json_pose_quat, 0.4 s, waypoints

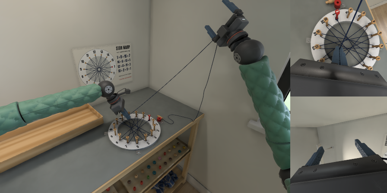R 786 -368 572, 77 27 57, 54 19 -82, 100. L 813 23 67, -1 -49 -87, -100 4 0, 0. Base. Head -6 28. Camera 155 -10 548, 88 -9 -47, -10 -100 0
{"right": {"position": [0.786, -0.368, 0.572], "rotation": [0.723, -0.377, 0.267, -0.513], "gripper": 0.100}, "left": {"position": [0.813, 0.023, 0.067], "rotation": [0.182, 0.671, -0.696, 0.179], "gripper": 0.000}, "base": [0.000, 0.000, 0.000], "head": [-0.098, 0.480]}

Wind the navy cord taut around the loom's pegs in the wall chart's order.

{"right": {"position": [0.785, -0.376, 0.581], "rotation": [0.722, -0.378, 0.264, -0.516]}, "left": {"position": [0.814, 0.033, 0.081], "rotation": [0.184, 0.670, -0.696, 0.180]}, "base": [0.000, 0.000, -0.001], "head": [-0.113, 0.479]}
